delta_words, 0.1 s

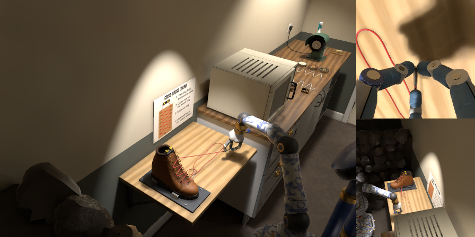R 376 1165 1498, -12 97 21, 1 21 -98, 25, tips 0 -10 147, 9 6 147, -36 21 147. Base. Camera 2038, 3 54 84, 100 -5 0

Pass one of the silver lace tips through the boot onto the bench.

R right 8 down 3 away 8 cw 1 tipright 1 close 5t500502499i498496498m501499500 B500500500
